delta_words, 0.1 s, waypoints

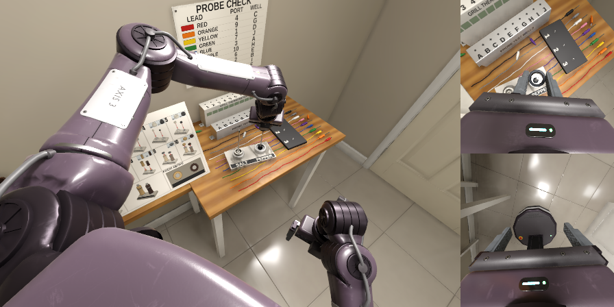R 221 587 155, 0 100 0, 84 0 -55, 110. L 131 506 584, 10 83 55, 98 0 -18, 35. Base. Head 33 49. Camera 677, 0 76 65, 100 0 0

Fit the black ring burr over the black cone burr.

R right 0 tipaway 0 L down 63 tipaway 0 close 4 B500500500 E498501
